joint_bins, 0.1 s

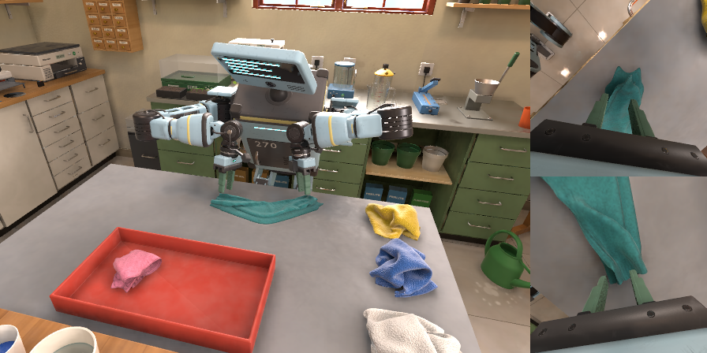R joints 128 37 -87 136 81 -97 25, 404 -134 848, 26 -6 -96, 92 -28 27, 39. L joints 149 30 -105 143 -88 87 56, 345 143 848, 23 19 -95, 78 56 30, 37. Torso joints 284. Base. Camera 1344 219 1476, -84 -19 -50, -23 97 2

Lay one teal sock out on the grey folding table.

130 125 135 121 141 127 129 104 132 140 135 126 139 130 106 92 128 128 128 128
